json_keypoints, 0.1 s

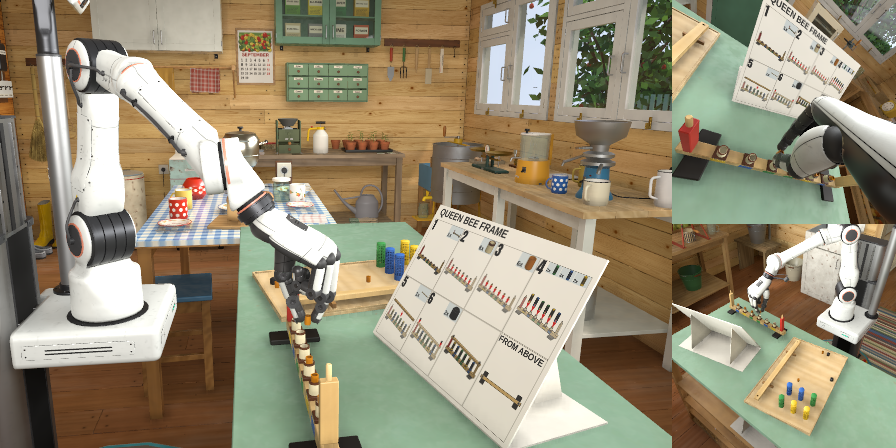R 479 -333 115, 0 0 -100, 98 -21 0, 0, tips 21 53 177, 23 81 179, 9 63 94, -14 59 84, -31 58 76. Base. Camera 386 -1229 486, 15 96 -23, 99 -15 1
{"arm": {"points": [478.4, -333.2, 235.2, 468.8, -330.6, 115.2, 488.4, -334.9, 115.2], "thumb": [21.5, 53.0, 176.9], "index": [22.9, 81.3, 178.9], "middle": [9.3, 63.2, 94.0], "ring": [-14.2, 59.3, 84.0], "little": [-30.5, 57.6, 76.1]}, "base": [0.0, 0.0, 0.000]}

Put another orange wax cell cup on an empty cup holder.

{"arm": {"points": [471.3, -349.7, 220.7, 460.8, -348.2, 100.7, 480.6, -352.5, 100.6], "thumb": [21.9, 58.7, 175.5], "index": [23.6, 75.4, 177.3], "middle": [9.2, 63.2, 93.7], "ring": [-14.7, 59.1, 84.2], "little": [-29.9, 57.5, 76.1]}, "base": [0.1, 0.2, 0.000]}
